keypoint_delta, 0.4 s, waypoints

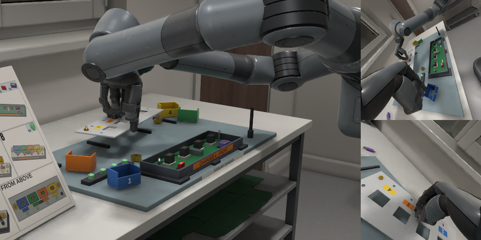R -153 384 1503, -1 100 0, -95 -1 30, 6, tips 17 36 123, 25 59 124, 6 58 124, -13 41 59. L -88 320 1151, 0 100 1, -1 1 -100, 0, tips 24 -43 81, 23 -47 124, 6 -44 75, -13 -40 67. Base. Camera 476, 1 26 97, 100 -4 0

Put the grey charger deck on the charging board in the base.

R545493475494499512505499486t504529486i499486494m500485493r500501498 L501500500499499500499499500t501499500i500499500m500500500r500500500 B500500500
